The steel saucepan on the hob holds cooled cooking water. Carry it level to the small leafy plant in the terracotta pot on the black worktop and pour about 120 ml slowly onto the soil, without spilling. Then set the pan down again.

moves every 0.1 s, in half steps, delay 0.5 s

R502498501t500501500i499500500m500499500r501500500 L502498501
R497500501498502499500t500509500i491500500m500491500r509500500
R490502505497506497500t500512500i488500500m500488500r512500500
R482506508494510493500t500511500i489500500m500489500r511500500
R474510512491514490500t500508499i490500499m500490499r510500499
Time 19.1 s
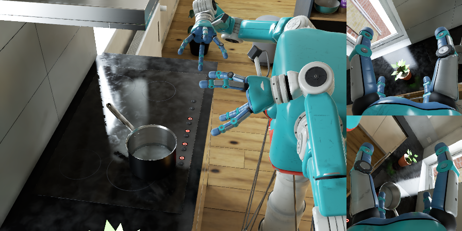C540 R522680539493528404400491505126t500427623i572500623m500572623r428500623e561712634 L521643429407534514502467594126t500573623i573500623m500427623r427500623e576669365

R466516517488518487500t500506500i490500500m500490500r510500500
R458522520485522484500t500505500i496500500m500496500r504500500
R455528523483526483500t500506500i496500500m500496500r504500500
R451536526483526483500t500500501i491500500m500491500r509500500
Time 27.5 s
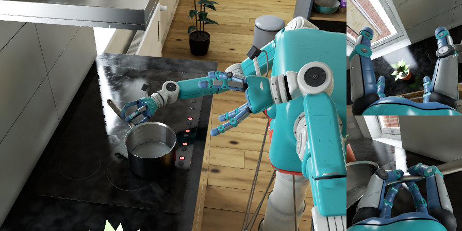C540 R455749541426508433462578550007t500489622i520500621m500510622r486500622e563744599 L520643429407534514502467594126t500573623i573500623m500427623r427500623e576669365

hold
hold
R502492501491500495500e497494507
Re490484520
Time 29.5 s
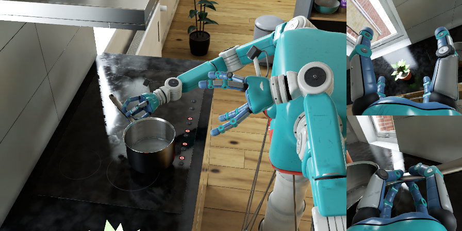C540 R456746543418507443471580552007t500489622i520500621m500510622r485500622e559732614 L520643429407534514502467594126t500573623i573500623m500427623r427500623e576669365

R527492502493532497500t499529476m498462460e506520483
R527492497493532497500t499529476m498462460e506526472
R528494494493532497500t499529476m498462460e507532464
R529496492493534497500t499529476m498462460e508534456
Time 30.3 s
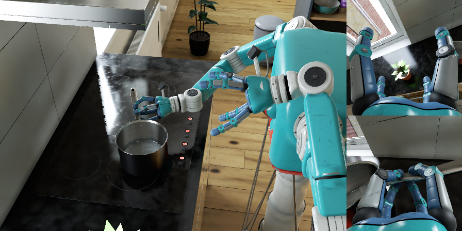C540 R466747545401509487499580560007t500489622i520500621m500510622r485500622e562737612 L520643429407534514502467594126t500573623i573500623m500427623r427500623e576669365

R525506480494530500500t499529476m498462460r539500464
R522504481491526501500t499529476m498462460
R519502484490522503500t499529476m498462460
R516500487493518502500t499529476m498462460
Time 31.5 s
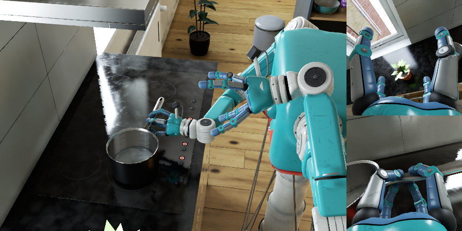C540 R476754539406509534527580554007t500489622i520500621m500510622r485500622e564748583 L520643429407534514502467594126t500573623i573500623m500427623r427500623e576669365

R503496499500498504500t499529477i465500474m497462460
Rt499529476m497462460
Rt499529476m497462460
Rt499529476m497462460
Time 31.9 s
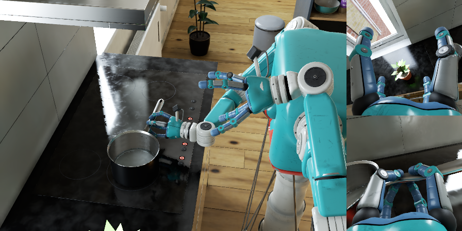C540 R476755539406505534525578557007t500489622i520500621m500510622r486500622e564748583 L520643429407534514502467594126t500573623i573500623m500427623r427500623e576669365

Rt499529476m497462460
R502498501504500500500t499519488i476500487m498473479r527500482 L501500503t500493500i493500500m500507500r507500500
Rt500503499i495500499m499494498r505500498 L493506508503504497500t500488500i488500500m500512500r512500500
R502500501t500499500i501500500m500501500r499500500 L482516514508510497500t500489500i488500500m500512500r512500500
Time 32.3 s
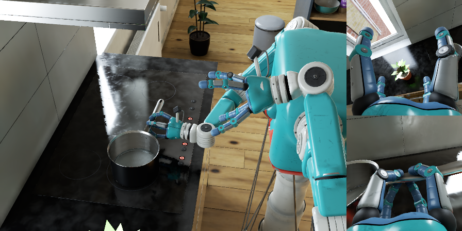C540 R476755539406504534524577559007t500489622i520500621m500510622r486500622e564748583 L520643429407534514502467594126t500573623i573500623m500427623r427500623e576669365

Rt500498500i502500500m500502500r498500500 L473526520513514494500t500491500i489500500m500511500r511500500
R502502501t500497499i503500499m500502499r497500499 L466534528514518492500t500494500i490500500m500510500r510500500
Rt500493500i506500500m500508500r494500500 L457542535516522491500t500495500i496500500m500504500r504500500
Rt500482500i517500501m500521500r484500500 L453548540521524489500t500495500i496500500m500504500r504500500
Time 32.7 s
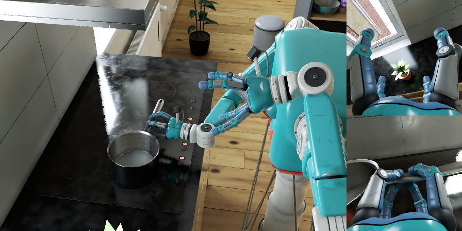C540 R476755539406503534524575561009t500488623i520500622m500510622r486500622e564748583 L520644430407534515503466594119t500566624i566500624m500434624r434500624e576669365

Rt500481500i523500500m500522500r479500500 L452550542523526490500t500501500i496500500m500504500r504500500
Rt500487500i521500500m500516500r486500500 L451550543523526490500t500491501i478500499m500522499r522500499
Ri507500500r494500500 L455552545523526490500t500498500i498500500m500502500r502500500
R503496499i496500500 L459550546523526490500t500493499i492500499m500508499r508500499
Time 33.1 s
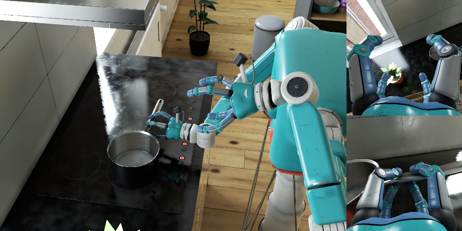C540 R476755539406503534524576560017t500483623i524500622m500514622r482500622e564748583 L512652436412537531512456589097t500556624i555500623m500445623r445500623e575674364

R510496497i491500500 L461550547525526490500t500501499i509500500m500491500r491500500
R517496494t500496500i495500500m500504500r497500500e502500501 L464550548525526490500
R524496492e504504501 L467550552524526492500i507500500m500493500r493500500
R529492492t500493500i504500500m500507500r493500500e508508501 L474546552524524494500
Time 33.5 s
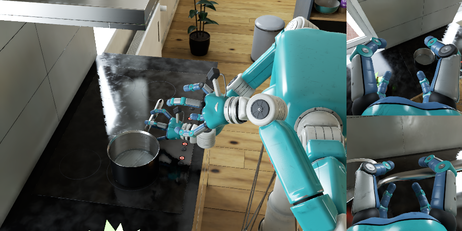C540 R476756539406503534524576560055t500466623i545500622m500534623r465500623e564748583 L502663446424537553524440576079t500550624i543500623m500457623r457500623e575678364

R531490492e512510502 L481538540521518495500e480462514
R532486495t500496500e511508504 L485530528519512496500e472500506
R534484496m500503500r497500500e512506507 L486528527517512496500e458548503
R538466508501490496500t500495500i505500500m500505500r495500500e514504537 L487540544521516495500e440590507
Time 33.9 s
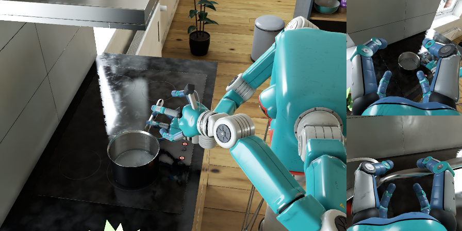C540 R479755538406503534524576560060t500463623i538500623m500537623r463500623e565749583 L495674458438530573532425558088t500551623i550500624m500450624r450500624e572674365

R542446525505478493500e515498574 L491556563526518493500e429616518
R536442541505476493500e513490590 L498556572526514495500e439598524
R526448550504480495500e510482587 L507548567520508497500e452552525
R519452552503482497500 L513542561517506500500e456508520
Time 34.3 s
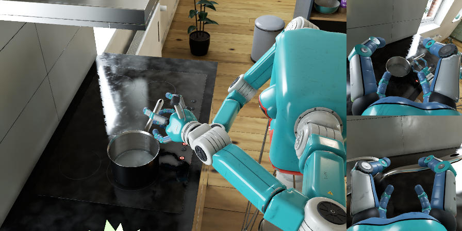C540 R486753537406503534524576560070t500458623i542500622m500542623r458500623e568750584 L491681466448521583535417542089t500551623i551500623m500449623r449500623e566674367

R512464541503488497500e507482548 L521528553513508501500e458464520
R508478529503494499500e507490537 L513518533508502501500e466434515
R506486524e502494518 L503516514504494500500e478450513
R505482521500496500500e506488528 L504514512502492501500e481478512
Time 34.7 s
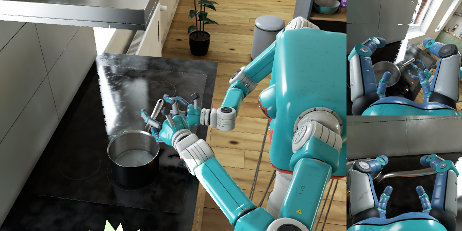C540 R493742546402507517517573566079t500454623i546500623m500546623r454500623e570749602 L491694482458505591535409522089t500551623i551500623m500449623r449500623e553693371

R504486523e508488529 L510516519502496501500
R505486526500496500500 L509514523502498501500
R504486523501496498500 L509514523502498501500
R505484526503496499500 L512514526504496501500
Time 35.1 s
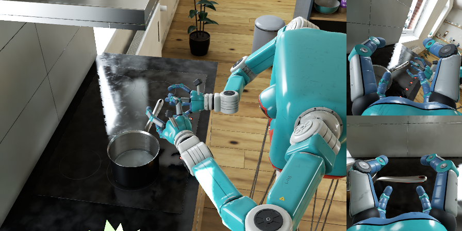C540 R495737552401508512514572568079t500454623i546500622m500546623r454500623e572745612 L493698489458500591536408516089t500551623i551500623m500449623r449500623e545683375

R509474550503496499500 L521528546505488504500
R511464579501494498500 L529548571502478505500
R510460596501494498500e543436596 L529558582496470505500
R511462600500494500500e552426593 L526558576492464505500
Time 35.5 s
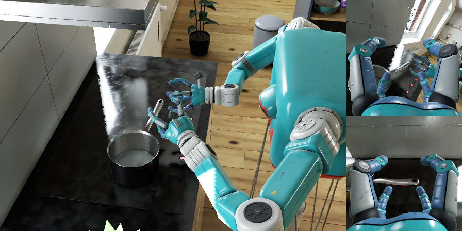C540 R495734557401509509513572569079t500454623i546500622m500546623r454500623e574743618 L494701494456498590536408515089t500551623i551500623m500449623r449500623e541684378

R510462598e558422584 L523554564489464506500
R511464594500498500500 L519550557489464506500
R510470587 L512546552487464506500
R508476576 L509544550487464506500
